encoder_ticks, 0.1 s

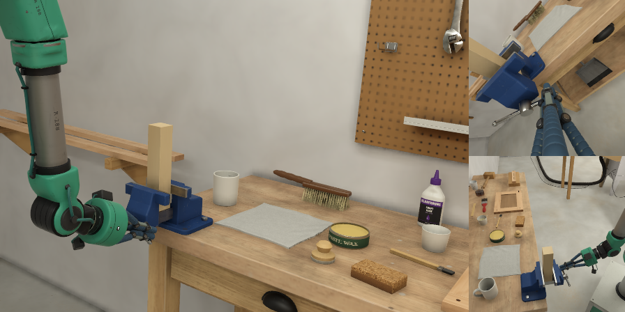R joints 40 0 66 108 4 -59 0, 506 -428 39, 65 -64 -41, -70 -71 -1, 2. Torso joints 148. Camera -767 -399 562, 95 -17 -24, -16 -99 6
2507,2045,2803,3271,2095,1373,2048,2,148

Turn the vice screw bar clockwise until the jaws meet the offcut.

2457,2103,2832,3222,2155,1344,2041,0,148
